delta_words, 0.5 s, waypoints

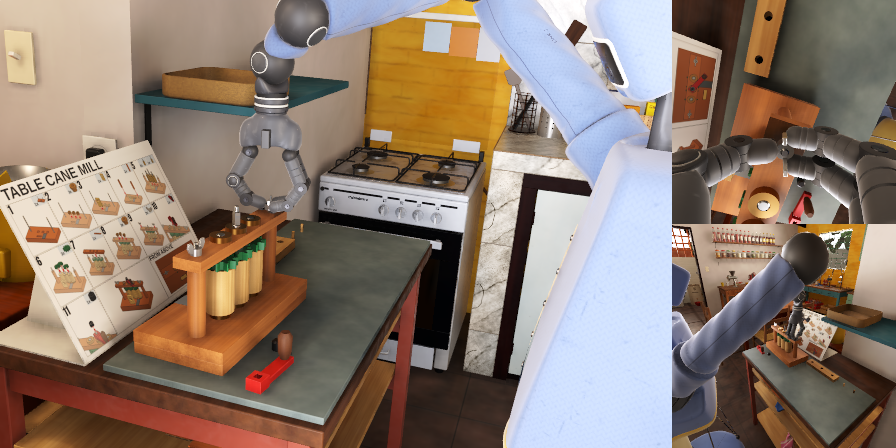R -98 381 1205, 1 100 -1, 99 -2 -11, 6, tips 0 -17 158, 15 10 160, -15 12 160. Base. Camera 573, 2 32 95, 100 -6 0

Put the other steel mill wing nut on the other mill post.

R up 1 near 1 cw 6 open 3t500498500i500502500m500502500 B500500500
